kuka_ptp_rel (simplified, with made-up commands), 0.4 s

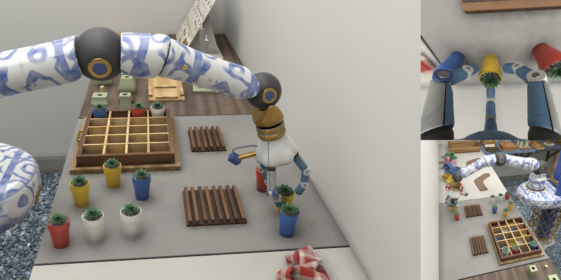R joints 5 70 18 44 -21 54 -48, 763 11 56, 26 -1 -97, 52 85 13, 50, tips 0 -33 146, 29 17 146, -28 16 146. Torso joints 542. Base. Camera 477 -896 639, 12 89 -44, 99 -12 2

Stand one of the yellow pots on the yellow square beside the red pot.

PTP_REL {A1 -0.03, A2 0.18, A3 -0.02, A4 -0.11, A5 -0.01, A6 -0.07, A7 0.00}
GRIP(40.0)
SET_thumb({thumb_x 0.0, thumb_y 5.4, thumb_z 0.0})
SET_index({index_x -4.3, index_y -2.9, index_z 0.0})
SET_middle({middle_x 5.6, middle_y -2.7, middle_z 0.1})
